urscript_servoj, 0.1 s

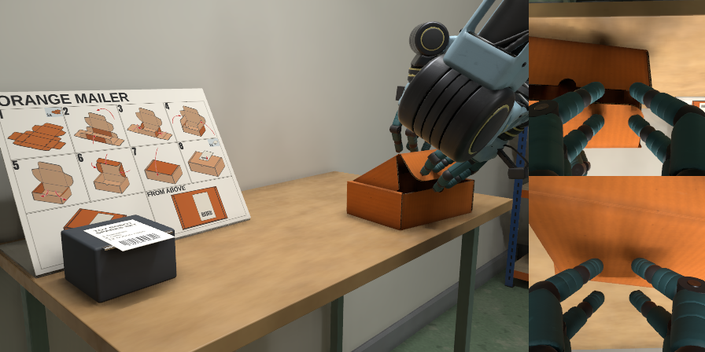R joints 29 10 -36 100 23 -112 -48, 467 -92 919, 10 0 -99, 5 100 0, 25, tips 18 -20 131, 19 21 131, -19 20 131, -19 -21 131. L joints 29 25 -88 122 -15 -95 -5, 357 11 885, 71 -3 -71, 5 100 0, 22, tips 18 19 131, 19 -19 131, -19 -21 132, -19 20 131. Torso joints 766. Base. Camera -28 841 1057, 70 -69 -19, -70 -71 -1
servoj([0.5074, 0.1832, -0.6227, 1.7410, 0.3991, -1.9532, -0.8293]) # right
rq_move(197) # right
set_thumb([0.018, -0.020, 0.131]) # right
set_index([0.019, 0.021, 0.131]) # right
set_middle([-0.019, 0.020, 0.131]) # right
set_ring([-0.019, -0.021, 0.131]) # right
servoj([0.5107, 0.4287, -1.5420, 2.1311, -0.2658, -1.6559, -0.0894]) # left
rq_move(204) # left
set_thumb([0.018, 0.019, 0.131]) # left
set_index([0.019, -0.019, 0.131]) # left
set_middle([-0.019, -0.021, 0.132]) # left
set_ring([-0.019, 0.020, 0.131]) # left
set_torso([0.766])
set_base([0.000, 0.000, 0.0000])

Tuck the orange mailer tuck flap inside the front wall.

servoj([0.6041, 0.0840, -0.6199, 1.5121, 0.3954, -1.9213, -0.8088]) # right
rq_move(198) # right
set_index([0.019, 0.022, 0.132]) # right
set_middle([-0.019, 0.021, 0.131]) # right
servoj([0.5108, 0.4279, -1.5412, 2.1292, -0.2634, -1.6561, -0.0906]) # left
rq_move(202) # left
set_thumb([0.018, 0.020, 0.131]) # left
set_index([0.019, -0.020, 0.131]) # left
set_middle([-0.019, -0.023, 0.132]) # left
set_base([0.000, 0.000, -0.0004])
